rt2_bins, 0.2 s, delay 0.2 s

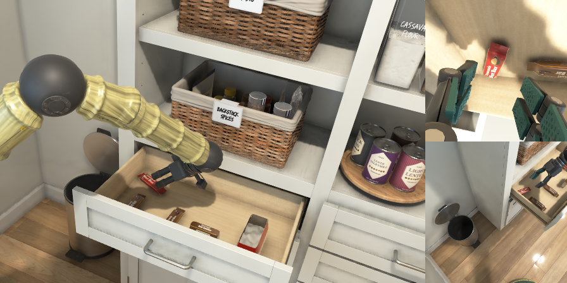R 632 -621 828, 27 64 -72, -93 38 0, 58. Camera -308 -1060 1633, 80 26 -54, 37 -92 11

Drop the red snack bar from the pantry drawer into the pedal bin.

0 132 135 122 129 127 129 123
